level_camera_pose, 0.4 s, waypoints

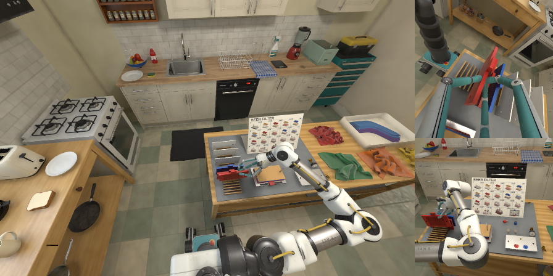R 199 818 357, -66 75 -7, -11 0 99, 3, tips 0 -11 198, 3 6 197, -4 6 197. Base. Camera 995, 0 80 61, 100 1 0
R550705339434575493489500599003t500500500i500500500m500500500 B500500500

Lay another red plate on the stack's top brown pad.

R556686339432573503489485598048t500534484i472472480m528473481
